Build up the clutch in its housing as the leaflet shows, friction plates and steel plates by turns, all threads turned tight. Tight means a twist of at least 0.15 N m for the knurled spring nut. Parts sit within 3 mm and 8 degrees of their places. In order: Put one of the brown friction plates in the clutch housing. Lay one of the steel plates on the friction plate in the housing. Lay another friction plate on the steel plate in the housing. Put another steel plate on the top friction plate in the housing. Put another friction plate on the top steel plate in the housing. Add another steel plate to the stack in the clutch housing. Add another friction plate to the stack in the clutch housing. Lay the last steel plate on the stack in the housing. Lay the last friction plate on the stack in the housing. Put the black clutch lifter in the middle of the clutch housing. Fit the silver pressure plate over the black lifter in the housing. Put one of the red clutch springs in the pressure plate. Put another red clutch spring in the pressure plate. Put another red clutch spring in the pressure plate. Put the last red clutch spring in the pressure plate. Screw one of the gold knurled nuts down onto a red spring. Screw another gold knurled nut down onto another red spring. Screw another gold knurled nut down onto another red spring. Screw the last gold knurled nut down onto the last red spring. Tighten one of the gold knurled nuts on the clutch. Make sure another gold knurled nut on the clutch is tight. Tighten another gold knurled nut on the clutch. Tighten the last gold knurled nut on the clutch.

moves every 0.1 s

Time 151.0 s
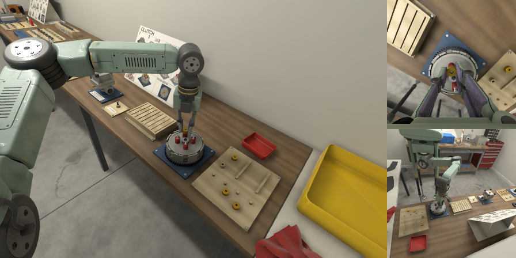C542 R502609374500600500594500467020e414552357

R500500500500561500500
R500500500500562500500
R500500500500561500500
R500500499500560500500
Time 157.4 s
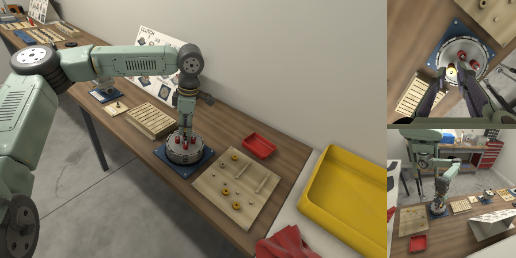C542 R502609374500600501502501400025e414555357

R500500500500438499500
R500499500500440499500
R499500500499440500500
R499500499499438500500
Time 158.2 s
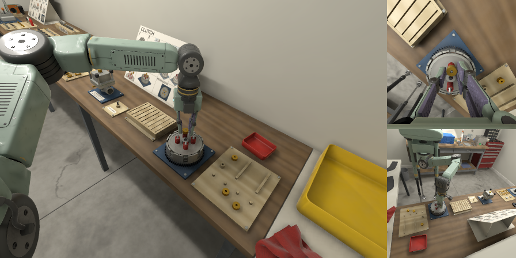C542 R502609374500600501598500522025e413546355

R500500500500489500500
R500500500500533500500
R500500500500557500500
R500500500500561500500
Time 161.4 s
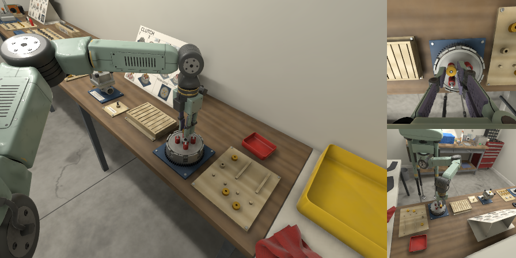C542 R502609374500600500578500438024e413549355

R500499500500438499500e500494498
R500500500500438500500
R500500499499438500500e500500500
R500500499500443499500e499506502
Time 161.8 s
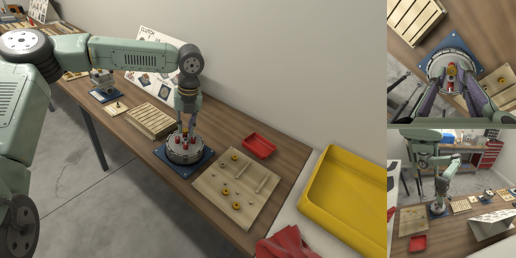C542 R502609374500600500597500523024e414546355

R500500500500463499500
R500500501500487500500
hold
hold
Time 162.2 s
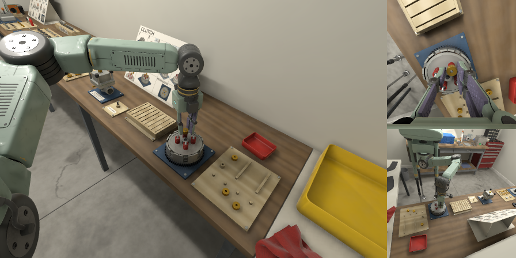C542 R502609374500600500590500543024e413547355

R499500500500524500485
R499500500500549501500
R500501501500561501500
R500501500499561501500
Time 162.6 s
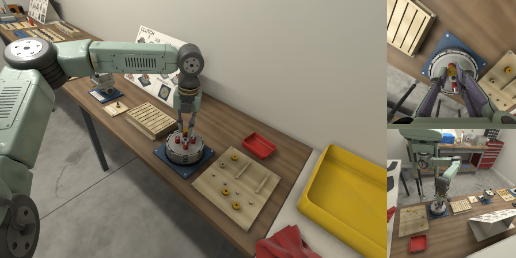C542 R502609374500600500594500467020e414552357

R500501500499561500500
R500501500500561500500
R500501500500563500500
R500501500500562500500
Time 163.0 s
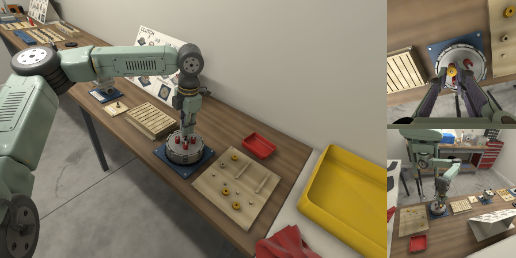C542 R502609374500600500544500410019e414556358

R500501500500561500500
R500501499500559500500
R500501499500546500500
R500500499500532500500
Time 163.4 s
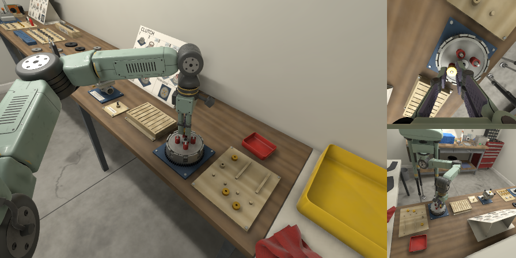C542 R502609374500600500473500404019e414560358

R500500499500524500500
R500500499500521501500e503508502
R500500499500520501500
R500501499499521500500
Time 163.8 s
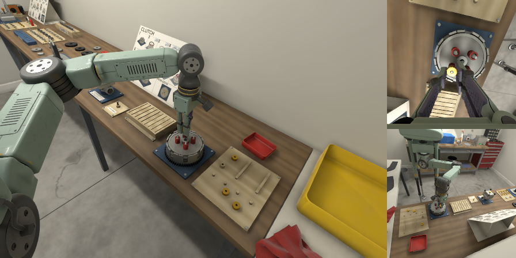C542 R502609374500600500446500416019e414562359

R500501499499521500500
R500501499500521500500
R500500499500521500500
R500500499500521500500
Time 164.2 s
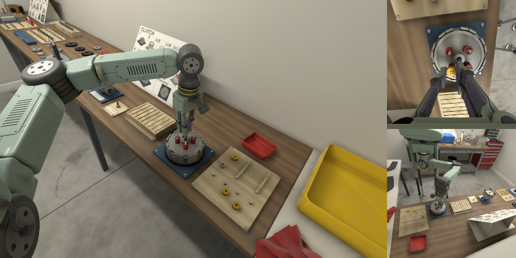C542 R502609374500600500421500439019e415564359

R500500500500520500500
R500500500500524500500
R500500500500538500500e500493499
R500500500500550500500e498490498
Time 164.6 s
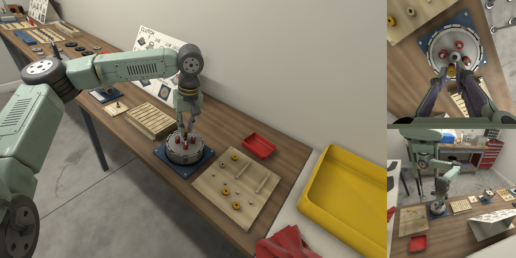C542 R502609374500600500403500476019e414563359

R500500500500494500500e499502500
R500500500500473500500
hold
hold
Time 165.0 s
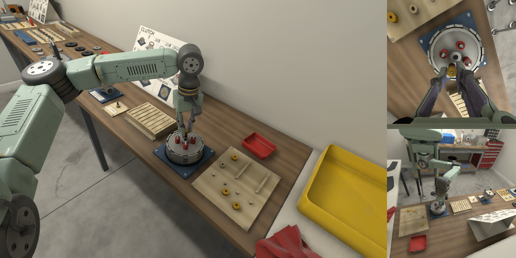C542 R502609374500600500407500463019e414564359

hold
R500500500500499500510
R500500500500499500506
hold
hold
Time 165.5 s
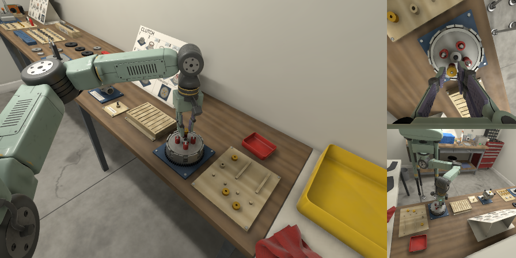C542 R502609374500600500407500462025e414564359

R500499500
R500493500
R501487499500499500500e501486498
R511483497500491500500e510474497
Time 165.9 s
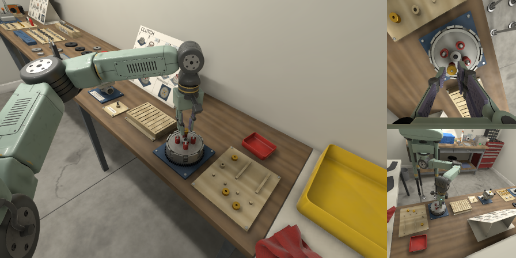C542 R503606374500600500408500460025e416558358

R524482494500481500503e522473498
R539488490500469500500e537481500
R551494487500460500500
R556499485500456500500
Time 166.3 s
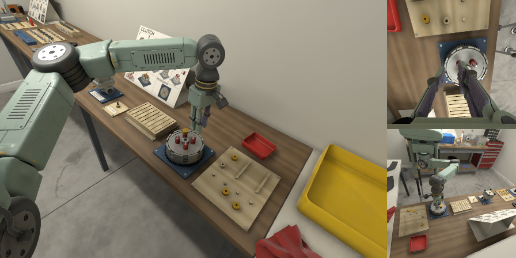C542 R521601369500600500437500422028e435551358

R556502484500454500500
R553511486500457500500
R549520487500460500500
R541531490500467499500
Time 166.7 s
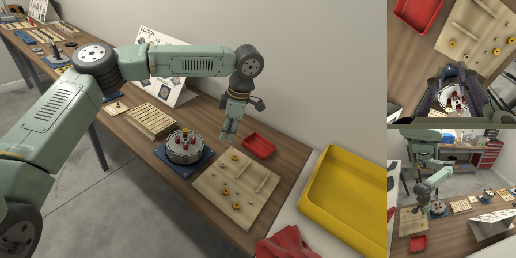C542 R540605364499600499486499401028e451551356

R531537492501474499500
R518534495501484499500
R508526498500493499500
R502514500
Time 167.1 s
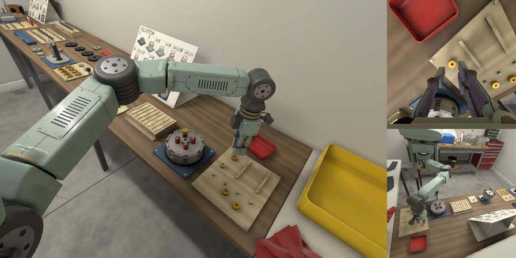C542 R549619362499600500512500401028e459557355

hold
R500501500
hold
hold
hold
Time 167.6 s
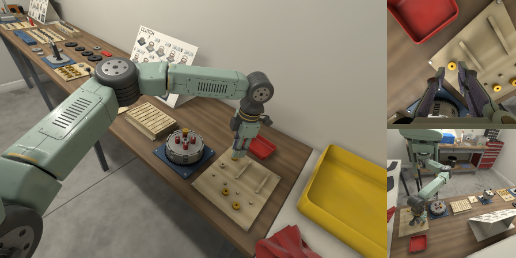C542 R549620362500600499512499401028e459558355

R499504500
R500509500501501500500
R500513500
R500513499
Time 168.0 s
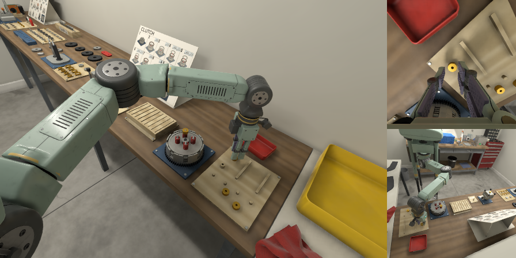C542 R549623362500600500511500401028e459559355

R500512500
R500510500
R500506500
R500503500500500500485
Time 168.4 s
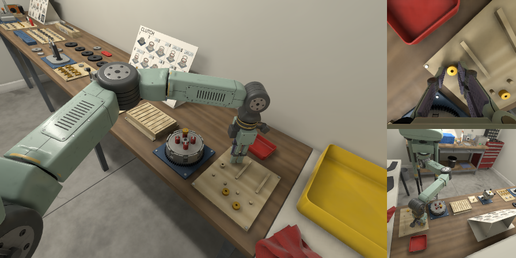C542 R549627361500600500511500401028e459561356

hold
R500500500500499500500
R500500500
hold
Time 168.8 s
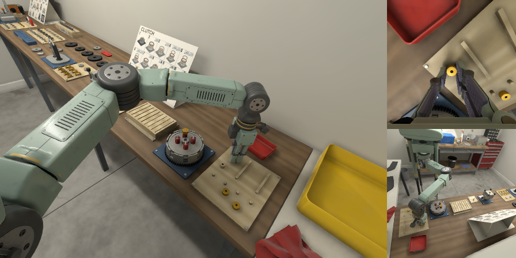C542 R549628361500600500512500401020e459561356

hold
hold
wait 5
R500493500
R499483500500498500500
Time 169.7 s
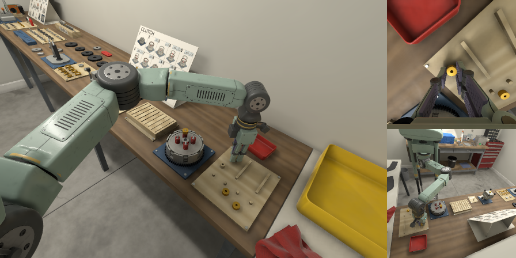C542 R549626362500600500512500401020e459561356

R492468500500490500500
R483458499500480500500
R473452499500469500500
R466454498499461500500
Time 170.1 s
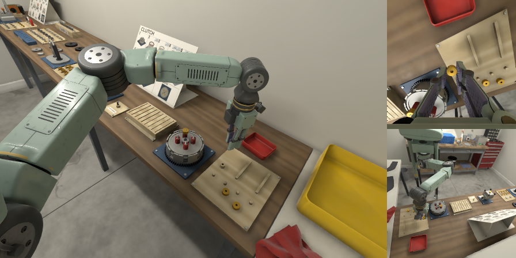C542 R541608361501600501545501411020e452551355

R462466498499455500500
R459479498499451501500e461489502
R457492498499450501500e460497503
R458498499499450501500e460501502
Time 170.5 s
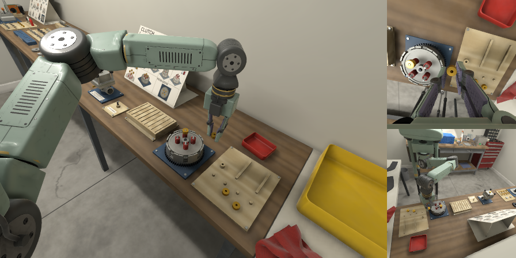C542 R523600361500600501592500461020e435544356

R457500499499449501500e459502500
R459501498499451500500e460499497
R464502498499457500500e466507499
R470503499500463500500e471507498
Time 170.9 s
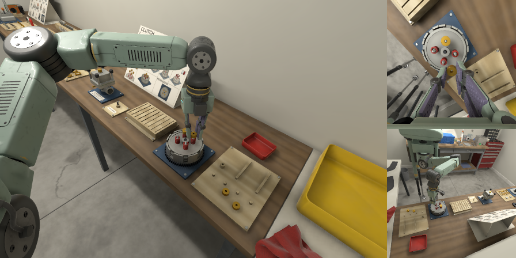C542 R507600360501600500596499527020e418545355

R480509500500475501500
R489513500500487501500
R496511500499495500500
R499506500
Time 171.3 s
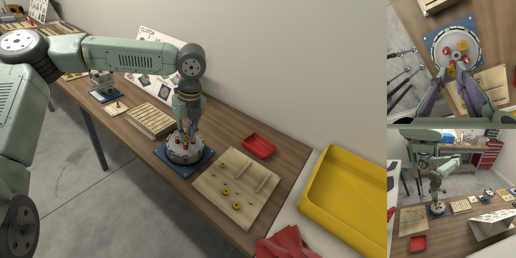C542 R503605360500600500590500544020e413546354

R500502500500500500500
hold
hold
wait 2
R500501500
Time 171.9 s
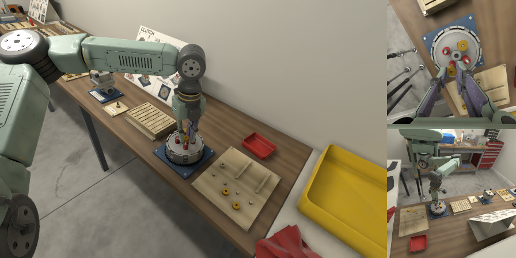C542 R503605360500600500590500544020e413546355

R501502500
R500504500
R500504500
R500505500
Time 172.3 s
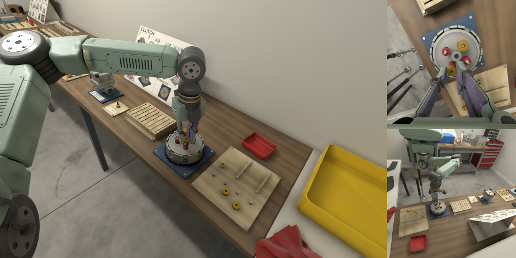C542 R503606360500600500590500544020e413547355

R500505500
R500505500
R500503500
hold
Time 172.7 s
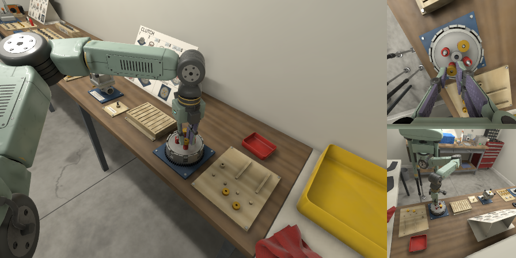C542 R503608360500600500590500544020e413548355

hold
R500500500500525500506
R500500500500550500500
R500500501500560500500
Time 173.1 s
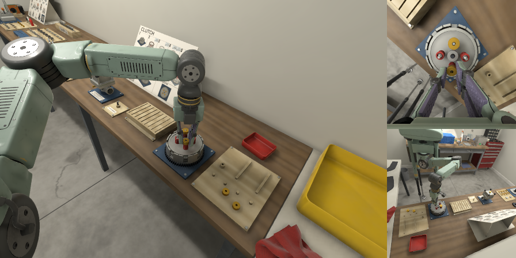C542 R503608360500600500600500500020e413550356

R500500501500561500500
R500500501500562500500
R500500500500562500500e502519505
R501500500500562500500
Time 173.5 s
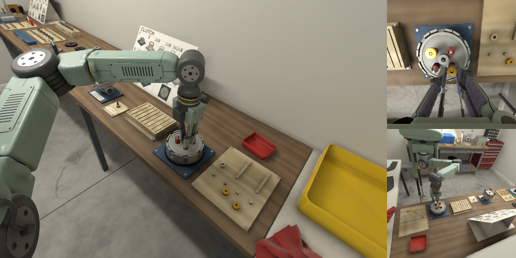C542 R503608360500600500554501416020e413559358

R501500500500561500500
R501500500500562500500
R501500500500561500500e501506501
R501500499500561500500e499496499
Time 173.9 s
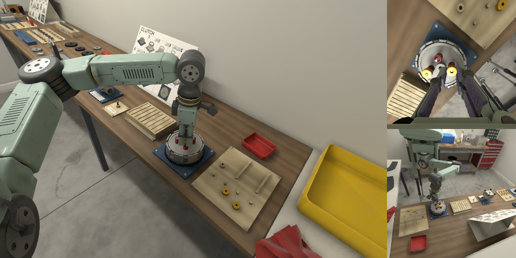C542 R503608360500600501478500402020e414562359

R501500499500562500500
R500500499500561500500
R500500499500562500500e500499500
R500500499500561501500e500493499
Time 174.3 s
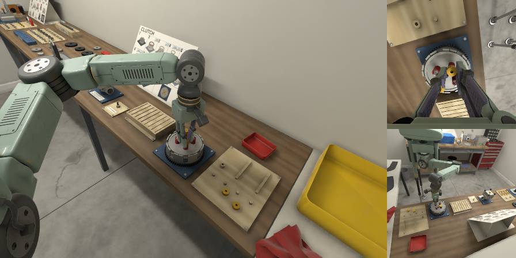C542 R503608360500600501410500456020e414562359

R500500499500562501500
R500500499500561501500
R500500499499552500510e499495499
R500500499499511500505e496481496
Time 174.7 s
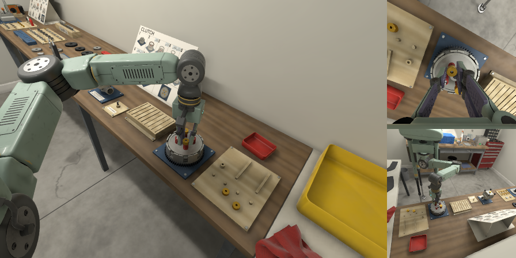C542 R503608360500600500405500531023e414561359

R500500500500467500500
R500500500500443500500
R500500500500439500500
R500500501500438500500
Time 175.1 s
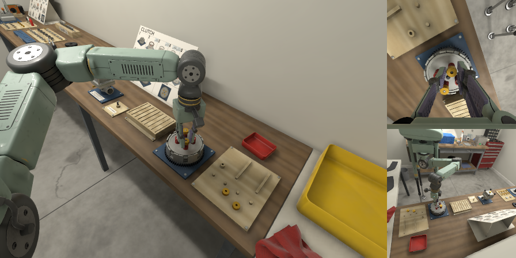C542 R503608360500600500411500454025e413554357

R499500501500439500500
R499500500500438500500
R499500500500439500500
R500500500500438499500e499491497
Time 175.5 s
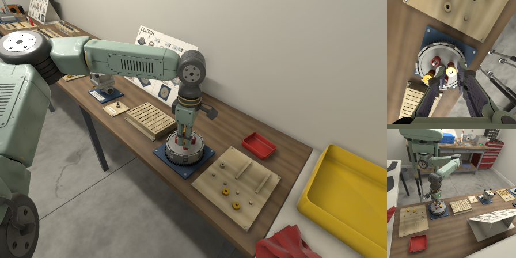C542 R503608360499600500481500402025e413547355

R500500500500438499500e499499499
R500500500500440500500e498498499
R499500500500439500500e500503501
R500499500500438500500
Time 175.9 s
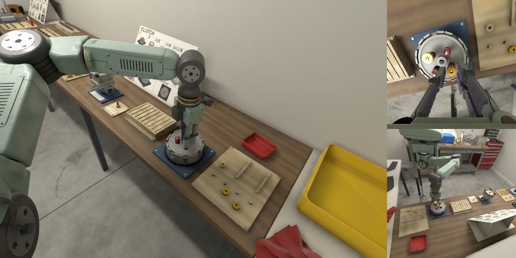C542 R503608360500600500564500423025e413546355

R500500500500438500500e499501500
R500500500500438500500e500503501
R500500499500438500500e499501500
R500500499500440500500e499500500
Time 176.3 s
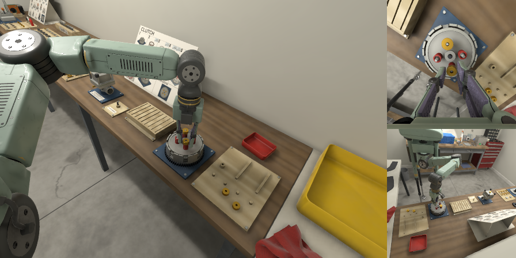C542 R503608360500600500600500502025e413546355

R500500499500447500491e499500500
R500500500500489500500
R500500501500533500500
R499500500500557500500
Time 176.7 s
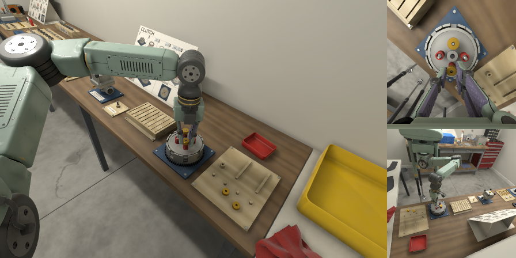C542 R503608360500600500600500501020e413548355

R499500500500561500500
R500500500500562500500
R500500500500561500500
R500500500500560500500
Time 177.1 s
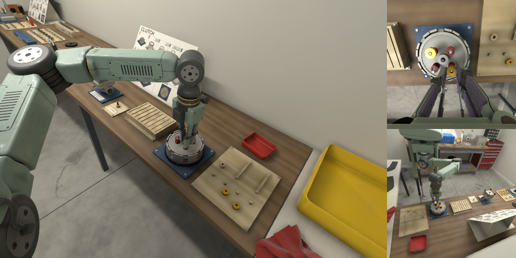C542 R503608360500600500563500422020e413555357

R500500500500561500500
R501500500500562500500
R501500500500561500500
R501500500500560500500
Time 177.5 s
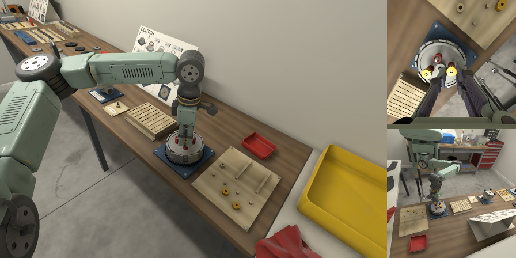C542 R503608360500600500479500402020e413560358

R501500499500562500500e500500500
R501500499500562500500
R501500499500562500500
R501500499500562500500e500505501
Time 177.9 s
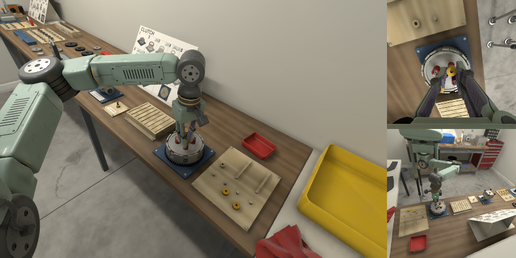C542 R503608360500600500411500455020e414562359

R501500498500562500500e499493499
R501500498500562500500
R500500498500554500510
R500500498499512500505
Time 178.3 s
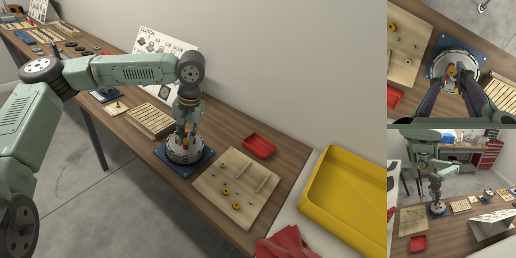C542 R503608360500600500405500531023e414562359

R500500499499467500500
R500500501500444500500
R500500501500440500500
R500500500500439500500
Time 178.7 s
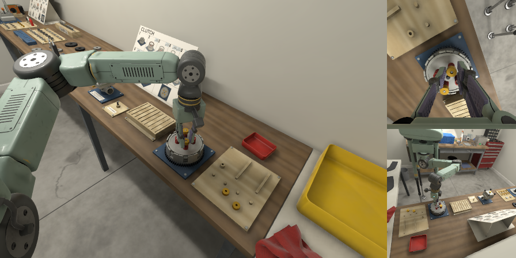C542 R503609360500600500411500454025e414558358

R500500500500439500500
R499500500500439500500
R499500501500439499500
R500500500500438499500
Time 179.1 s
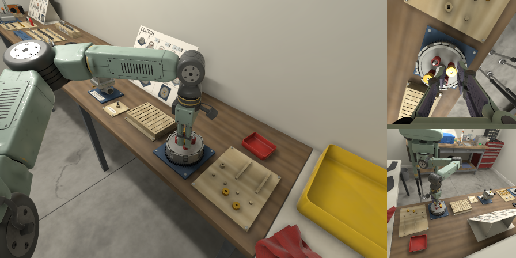C542 R503609360500600500481500402025e413552356

R500500500500439500500
R500500500500439500500
R499500500500440500500e499495498
R499500500500440500500
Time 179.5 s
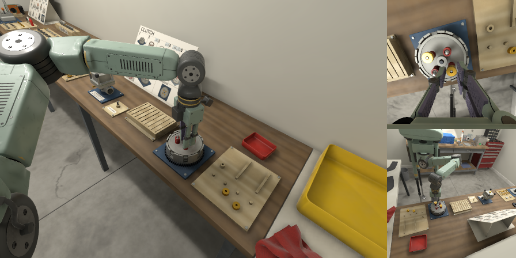C542 R503609360500600500564500424025e413547355

R500500500500440500500e499501500
R500499499500439500500e498501500
R500500499500439499500e499501500
R500500500500438500500e499502501
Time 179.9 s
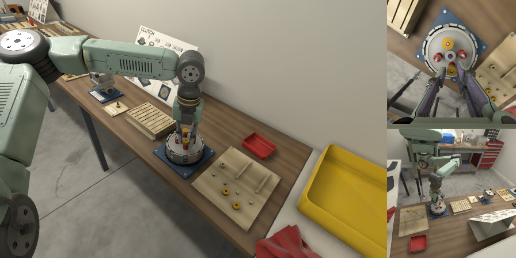C542 R503609360500600500600500502025e412546354

R500500500500443500500
R500500500500464500500
R500500499500486500500
hold
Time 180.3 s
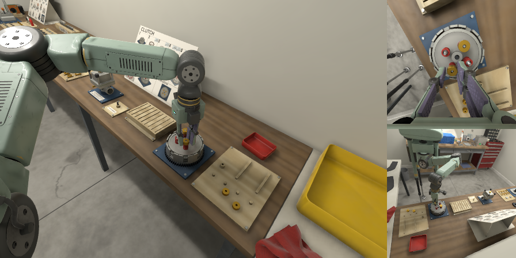C542 R503609360500600500589500545025e413545354

hold
R500500501500526500491
R500500502500551500500e499519506
R500501502500561500500
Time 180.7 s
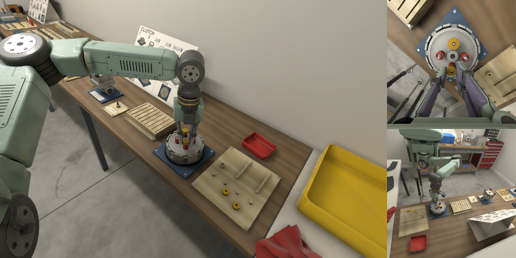C542 R503608360500600500600500499020e413548355

R500501501500561500500
R500501500500562500500
R500501500500562500500
R501501500500562500500
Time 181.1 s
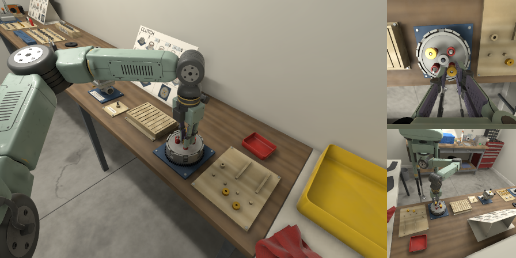C542 R503609360500600500562500421020e413555357

R501501500500562500500
R501501500500561500500
R501501500500561500500
R501501500500562500500
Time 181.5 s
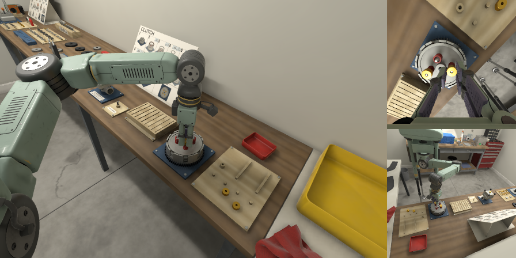C542 R503609360500600500478500402020e414560358

R501501500500562500500e499501500
R501501500500562500500
R500501500500562500500
R500501499500561500500
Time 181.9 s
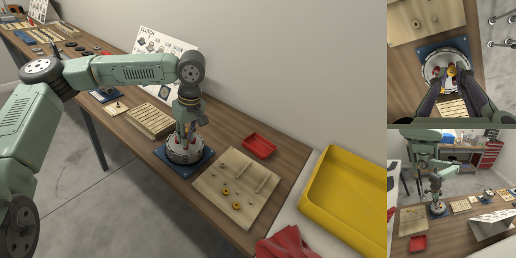C542 R503609360500600500410500456020e414562359

R500501499500562500500e499494499
R500501499500562500500
R500501499500554500510
R500501500500512500505e500500500
